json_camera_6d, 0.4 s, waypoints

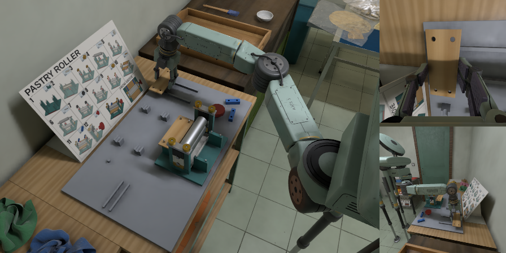R -102 -191 1173, -15 56 81, 87 47 -16, 57. Camera 845, 0 -63 -77
{"arm": {"position": [-0.102, -0.191, 1.173], "rotation": [0.467, -0.685, 0.559, 0.871, 0.466, -0.156], "gripper": 0.057}}

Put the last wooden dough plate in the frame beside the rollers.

{"arm": {"position": [-0.052, -0.183, 1.033], "rotation": [0.468, -0.684, 0.559, 0.870, 0.469, -0.154], "gripper": 0.048}}
